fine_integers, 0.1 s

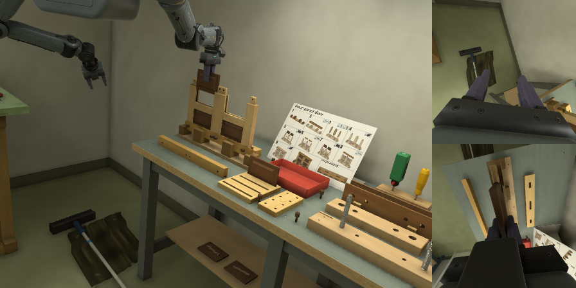R 664 -96 1135, 0 0 -100, 95 -30 0, 17. L 454 395 1038, 57 23 -79, 68 -67 30, 58. Base. Camera -887 -911 1452, 85 40 -34, 46 -88 12
66403,-9617,113457,-25292,-18617,74,1727,45399,39455,103830,26536,12525,10080,5763,0,0,0

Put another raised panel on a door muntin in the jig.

66362,-9631,110589,-25285,-18611,107,37,45373,39447,103817,26536,12524,10080,5763,2,-1,0
